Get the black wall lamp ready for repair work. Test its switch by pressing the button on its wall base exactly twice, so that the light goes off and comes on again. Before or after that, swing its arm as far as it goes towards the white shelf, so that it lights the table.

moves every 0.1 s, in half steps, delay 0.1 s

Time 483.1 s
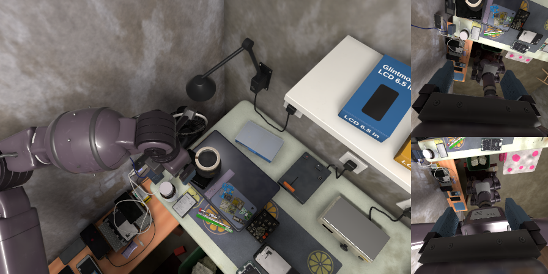C565 R487626231500600500575500434094e536599162 L467659306499600499576500435094e383628298

hold
R503508504e514522516 L502508501e505520507
R505522507499500502500e540562545 L504526505499500502500e510554528
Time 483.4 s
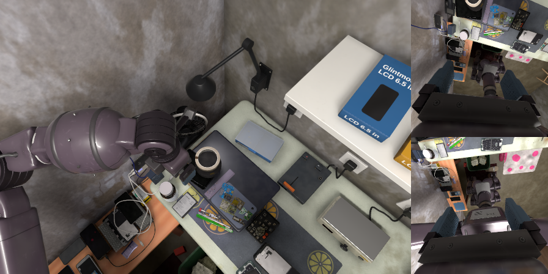C565 R487626231500600500575500434094e536599162 L467659306499600499576500435094e383628298

R510542512496500503500e557598572 L506550510496500503500e518588543
R513556514e561616583 L510562512496500503500e517606549
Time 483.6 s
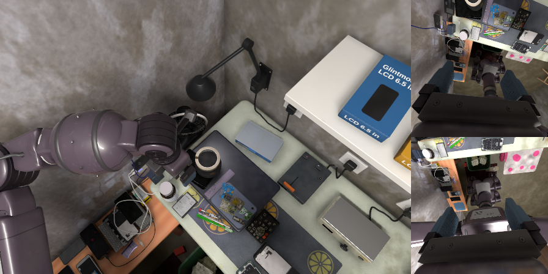C565 R488629232499600500575501434094e539604166 L468663306499600499576500434094e384633300

R506558505499500502500e554618584 L504560506497500501500e516606548
R497552496e543608578 L497552496e514600543
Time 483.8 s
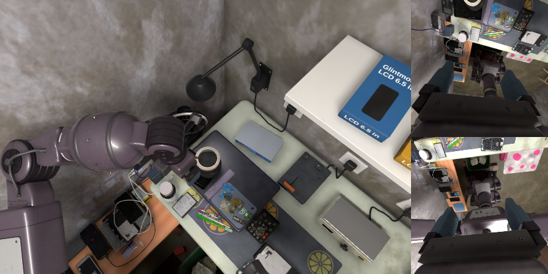C565 R490636234498600498575500433094e546617175 L469671308498600497576500435094e386644306

R499544497e530588569 L497544496e513584536
R502538501e523576561 L500540500e515576532
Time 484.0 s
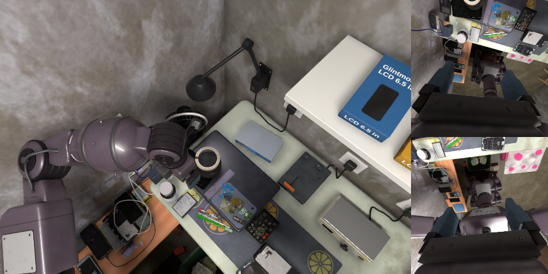C565 R489642233498600499575501434094e551629184 L469676308498600497576500434094e388655310

R499538497e518564552 L500538500e518574532
R497536496e515550541 L498534499e516572531
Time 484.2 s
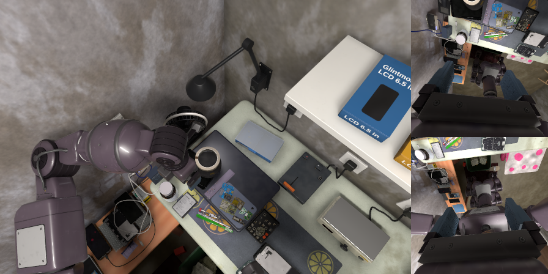C565 R490646234498600499575501433094e554638190 L469681308498600497575500434094e389664314

R495536493501500498500e512542533 L496532495e513566527
R493528492e509530527 L496524495501500498500e507546522
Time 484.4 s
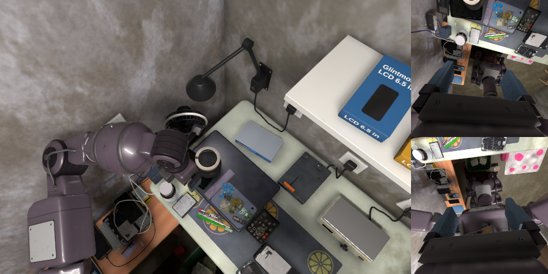C565 R489650233498600499575501433094e556644195 L469685308498600497576500434094e391672317

R491518491501500498500e503522524 L495512493504500497500e506534519
R492504489502500496500e499510515 L493498492
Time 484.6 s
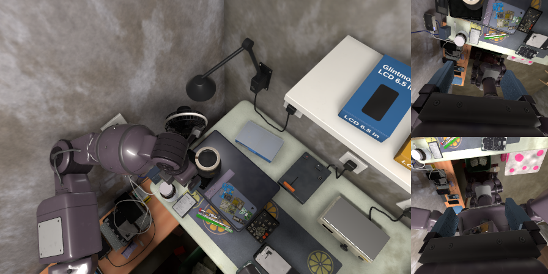C565 R488653232499600499575500433094e557647198 L468687307499600498576500435094e392677320

R496498494 L497494496
R496494495 L497492496501500498500
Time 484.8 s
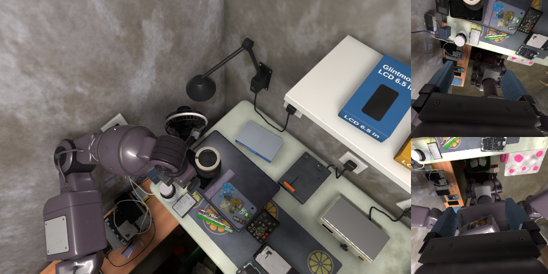C565 R488653232500600500575500433094e557649200 L468687307499600499576500435094e393680321

hold
R504508506499500502500
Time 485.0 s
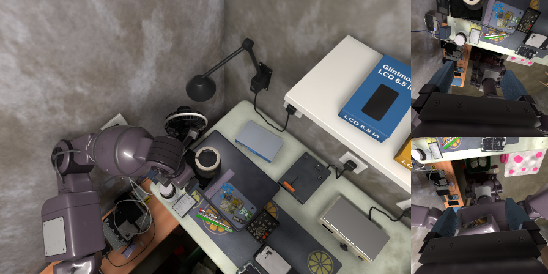C565 R487652230501600501575500434094e556648200 L467685306500600500576500435094e392679321

L504508506499500502460
L503492508501500498460
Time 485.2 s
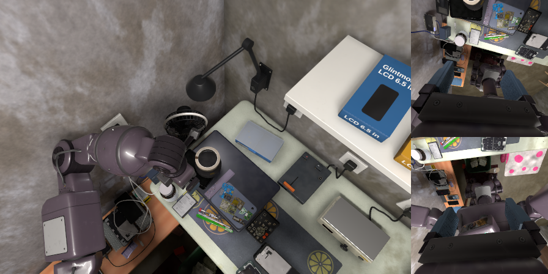C565 R488653232500600500575500434094e556648200 L468687307499600499576500435094e392679321

L504476518505500496460e499488497
L513464545511500492500e498478495
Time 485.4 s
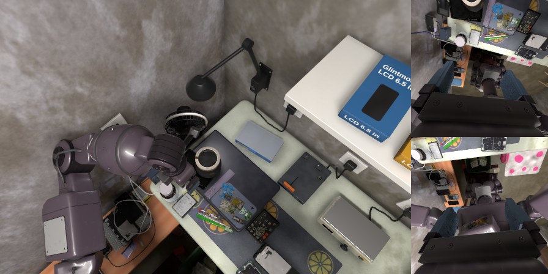C565 R487652231500600500575500434094e556648200 L468684307501600500576500434094e392679321

L520452571515498488460e498464490
L524440584521498481460e494454486
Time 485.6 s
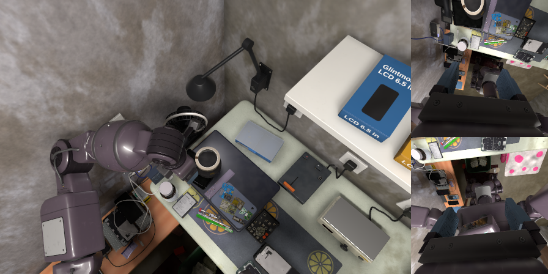C565 R487653231500600500575500434094e556648200 L469680313504600505576500435069e392677320

R499498497 L523432591527500478460e493448483
L525436596530500477460e496462487
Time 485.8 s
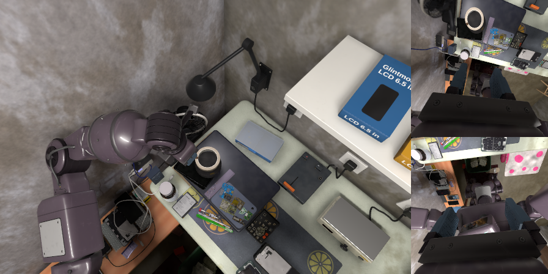C565 R487653231500600500575500434094e556648200 L472673323511599513576500435040e392672319

L527446600530498477467e501484494
L529452601531498475500e507496499
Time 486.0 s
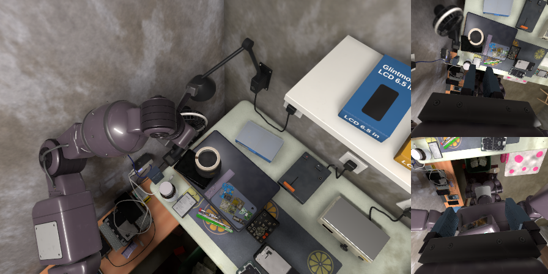C565 R487653231500600500575500434094e556648200 L475667333519595523576500435011e391667317

L528452598532498474500e511498501
L528454598531500475500e511502501
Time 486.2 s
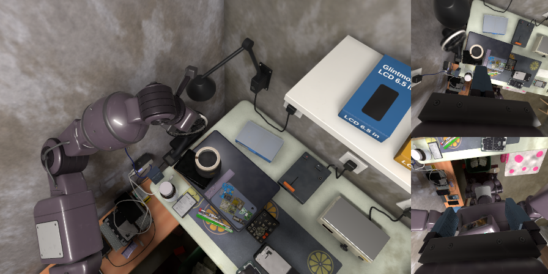C565 R487653231500600500575500434094e556649200 L477662344527590533577500436000e393667317

L533462602531500475500e520510506
L535468606529498474500e521514507
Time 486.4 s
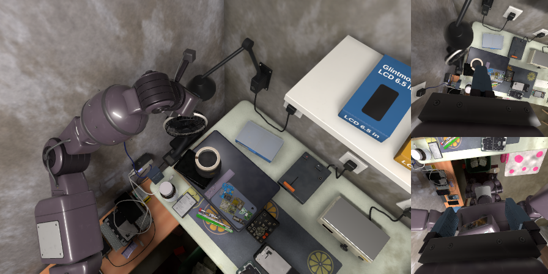C565 R487653231500600500575500434094e556648200 L480657354535583543577501436000e394666317

L539474608529498474500e530508507
L543480610528498476500e535512507
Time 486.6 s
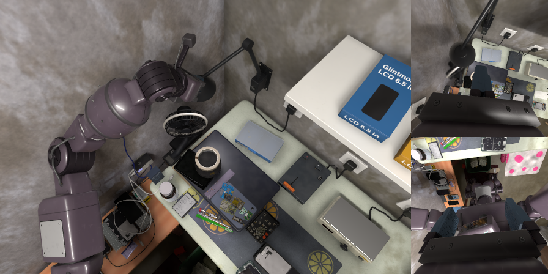C565 R487653231500600500575500434094e556649200 L484654366542575551577500437000e397668318

L547484605527498478500e545510505
L550500604522498484500e559510503
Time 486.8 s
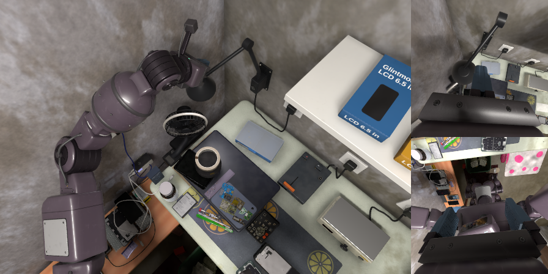C565 R487653231500600500575500434094e556648200 L488651377548566558578500437000e400668319

L555510603515500488500e574508500
L554520588511500492500e585508497
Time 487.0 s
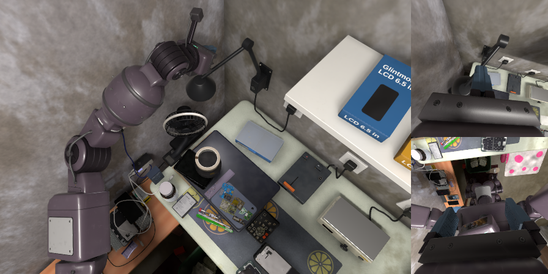C565 R487653231500600500575500434094e556648200 L494652388550559563578500437000e407669319

L554528575e591504489
L553528550
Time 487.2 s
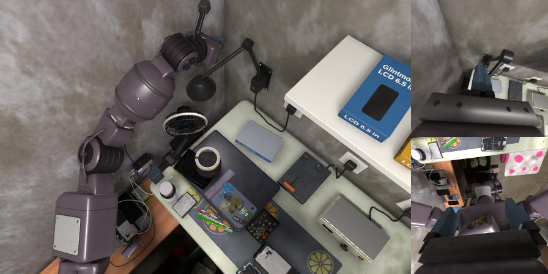C565 R487653231500600500575500434094e556649200 L499654398552556564578500437000e416670319

L547522526
L540514505
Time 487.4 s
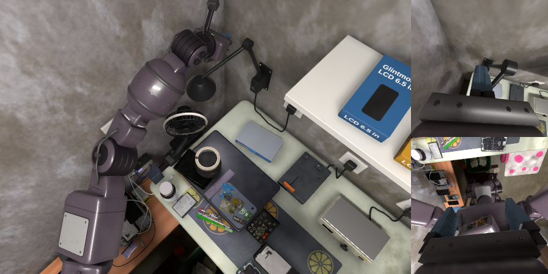C565 R487653231500600500575500434094e556649200 L505656402552556564578500437000e425670317

L534510491
L531506480
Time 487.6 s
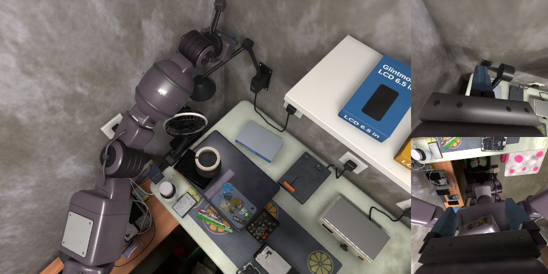C565 R487653231500600500575500434094e556648200 L509658402552556565578500437000e431670315

L526504475
L524502474500502500500
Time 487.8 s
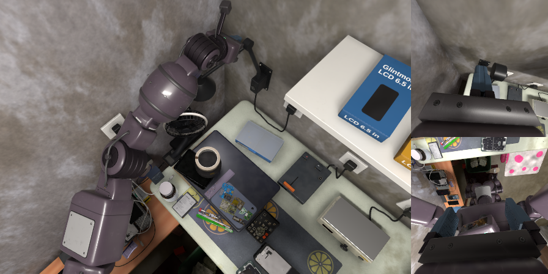C565 R487653231500600500575500434094e556648200 L511658400552556565578500437000e432670315

L527500473
L533500472498504499500
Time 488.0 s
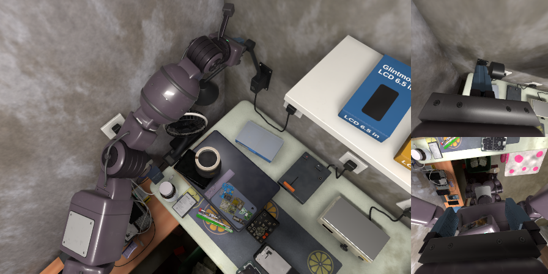C565 R487653231500600500575500434094e556648200 L513658398552556565578501437000e432670315

L533502474
L536502478500504500500
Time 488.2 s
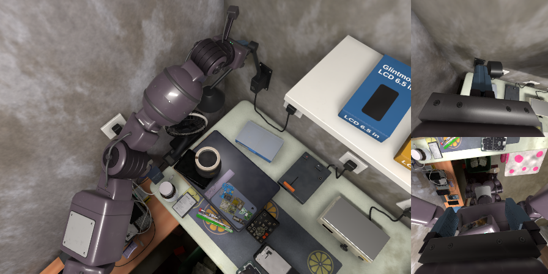C565 R487653231500600500575500434094e556649200 L516658395553556564577500436000e433671315

L537502481501504498500
L540502484505504496500
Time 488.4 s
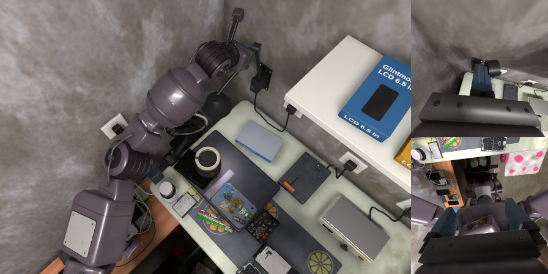C565 R487653231500600500575500434094e556649200 L519658393553556563576500435000e434670314

L540502487505504494500
L543502491509504491500
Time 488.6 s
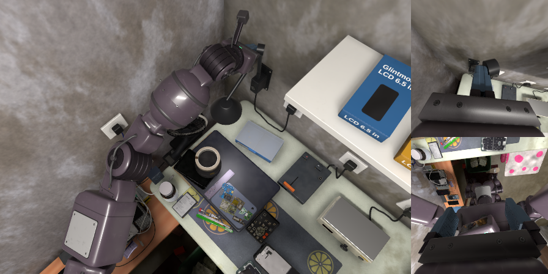C565 R487653231500600500575500434094e556649200 L523658392555554564576500435000e436671314

L543502495513504489500e505508498
L538502500515502488500
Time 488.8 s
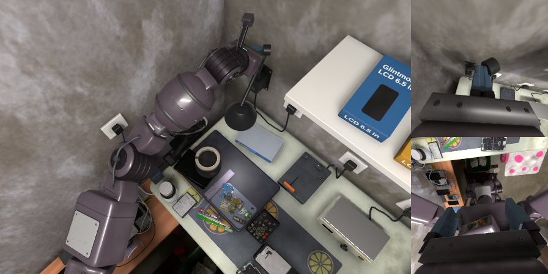C565 R487653231500600500575500434094e556649200 L527658391557549565575500434000e437672314

L533502501514502487500
L522502500509502491500
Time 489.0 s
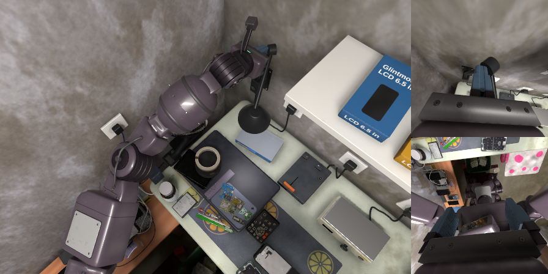C565 R487653231500600500575500434094e556649200 L530658391560543568575500434000e438673314

L511502501
hold
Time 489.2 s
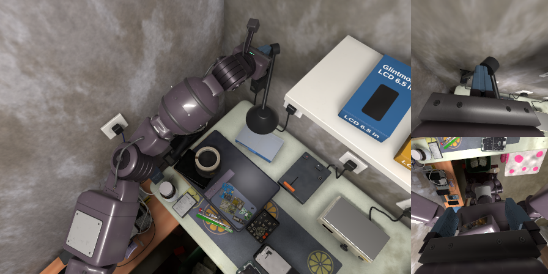C565 R487653231500600500575500434094e556649200 L532658391561539569575500434000e438674314

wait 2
L507502499
L511502501501500498500
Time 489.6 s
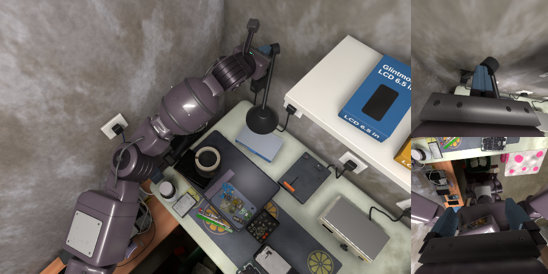C565 R487653231500600500575500434094e556649200 L532658391561539569575500433000e438674314

L515504501504500497500
L515504501504502497500
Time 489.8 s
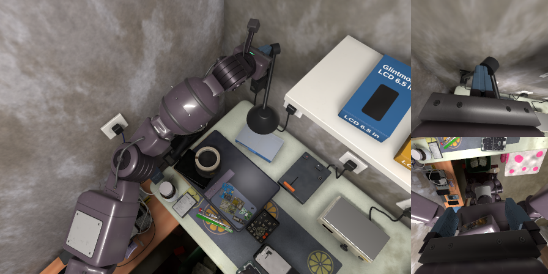C565 R487653231500600500575500434094e556649200 L532658391561539569575500434000e438674314

L514504503504502497500
L514504503
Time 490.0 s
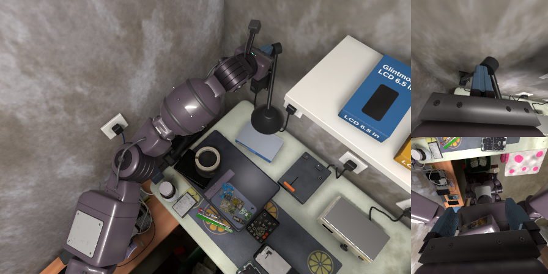C565 R487653231500600500575500434094e556649200 L533658391562537569575500433000e439674314

L514502503
L514504503500500500500
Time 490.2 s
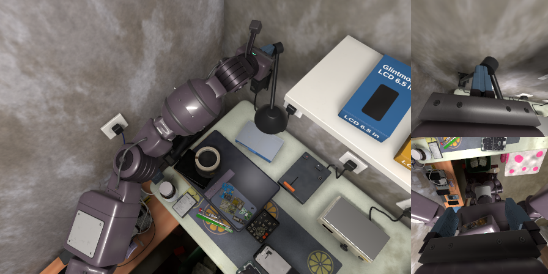C565 R487653231500600500575500434094e556649200 L534658392562535570575500433000e440675314

L513504505
L513504505
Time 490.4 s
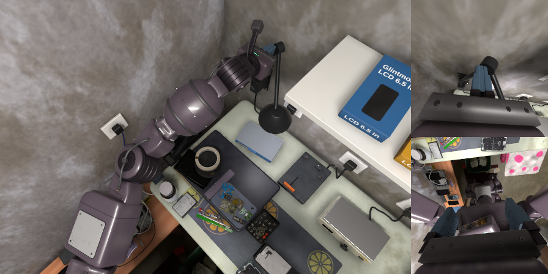C565 R487653231500600500575500434094e556649200 L535658392562535570575500433000e441675313

L515504506
L502502501
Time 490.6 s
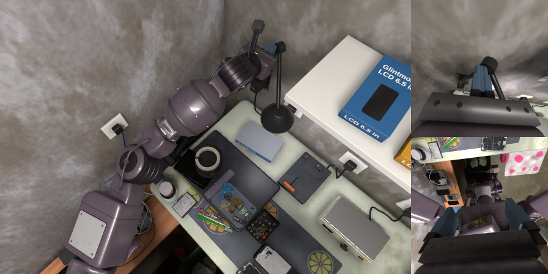C565 R487653231500600500575500434094e556649200 L536658392562535570575500433000e443675313

hold
hold
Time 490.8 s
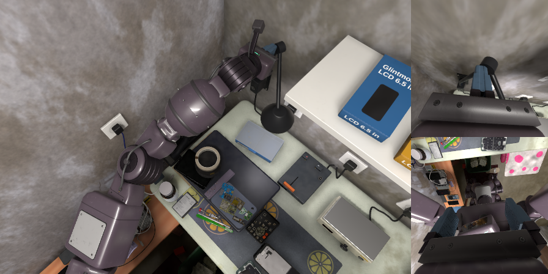C565 R487653231500600500575500434094e556649200 L536658392562535570575500433000e442675313

hold
hold
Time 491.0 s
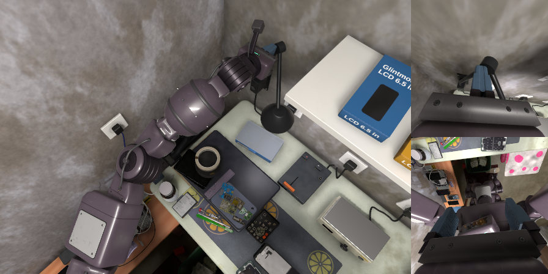C565 R487653231500600500575500434094e556649200 L536658392562535570575500433000e442675313

hold
L489516499
L474534498
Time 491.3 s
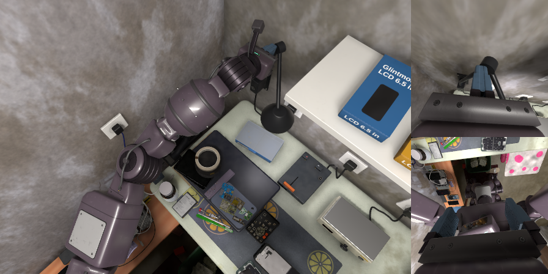C565 R487653231500600500575500434094e556649200 L536658392562535570575500433000e442675313

L462562503
L461582505497502501500
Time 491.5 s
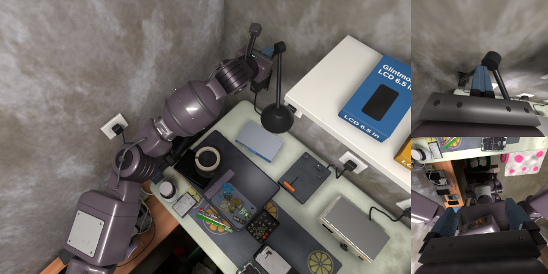C565 R487653231500600500575500434094e556649200 L533662392562535570575500433000e437677316

L468596506
L472600510496502503500e451540520
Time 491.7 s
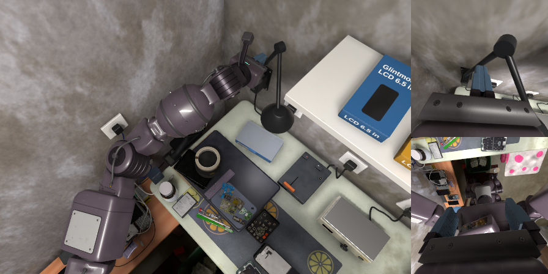C565 R487653231500600500575500434094e556649200 L529670392562536569574500433000e429682319

L480602512496502503500e464536513
L484600514496502503500
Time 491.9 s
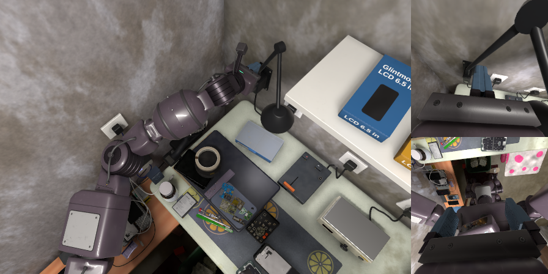C565 R487653231500600500575500434094e556649200 L526681393563537569574500433000e424687322

L490602515496504503500
L491604518495504504500
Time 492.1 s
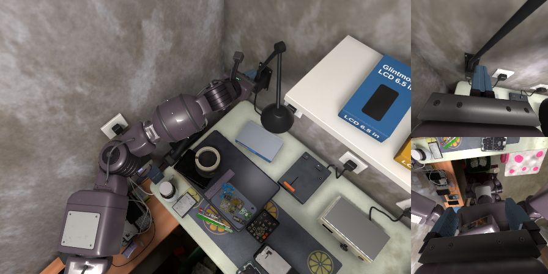C565 R487653231500600500575500434094e556648200 L524692394563538568573500432000e421691322

L496604521
L499600520498502504500e506538501
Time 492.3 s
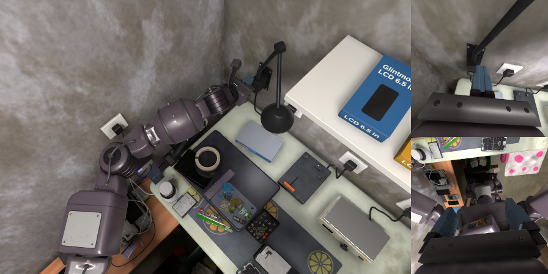C565 R487653231500600500575500434094e556648200 L523703396563540566572500431000e420696323

L504598522e516536499
L509594522497500501500e527540496
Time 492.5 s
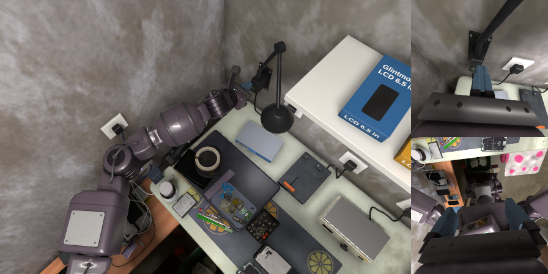C565 R487653231500600500575500434094e556649200 L523714399563541566572500431000e420700323

L513578523e533536492
L513550518
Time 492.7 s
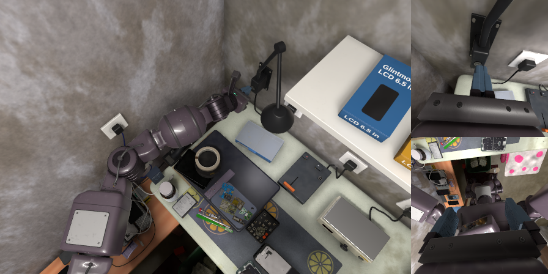C565 R487653231500600500575500434094e556649200 L524724401563542565572500431000e423705323

L507522508
hold
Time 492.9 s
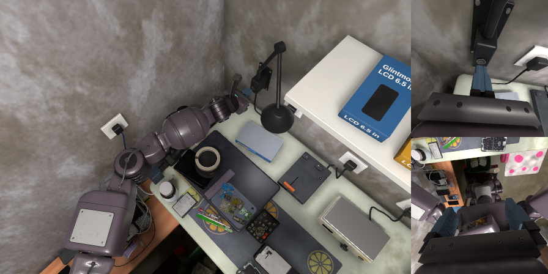C565 R487653231500600500575500434094e556649200 L525730403563542565572499431000e426707322

hold
hold
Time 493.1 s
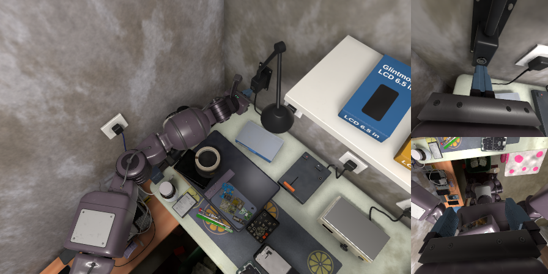C565 R487653231500600500575500434094e556648200 L526731403563542565572500431000e427708322

hold
R500500500 L503500504
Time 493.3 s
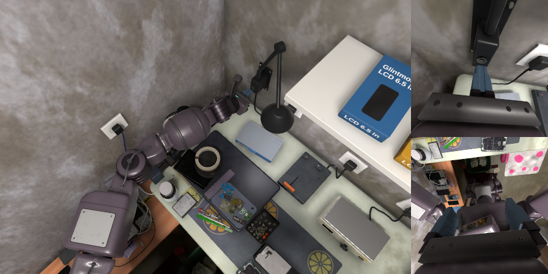C565 R487653231500600500575500434094e556649200 L526731403563542565572500431000e427708322

L505500507
L507500508
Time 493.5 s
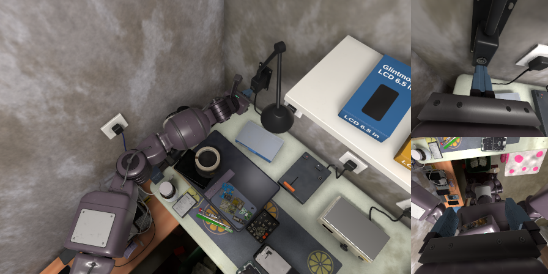C565 R487653231500600500575500434094e556649200 L526731404563542565572499431000e428708322

L506498510502500501500
L507498508
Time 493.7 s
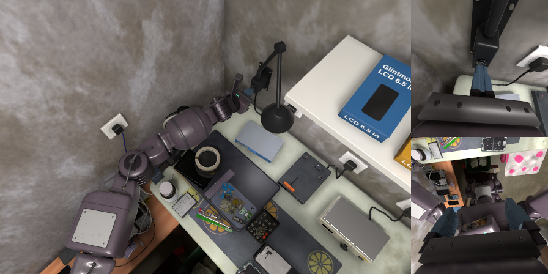C565 R488653231500600500575500434094e556649200 L527731405563542565572499431000e429708321

L508500506
L508500506
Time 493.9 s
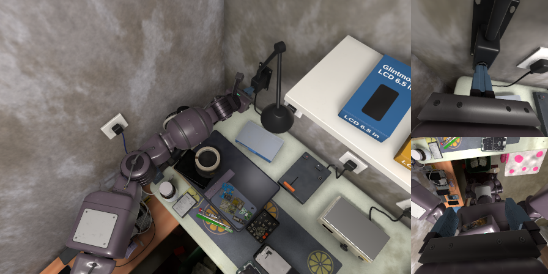C565 R487653231500600500575500434094e556649200 L527731406563542565572500430000e431708321

L507500508
L502502501
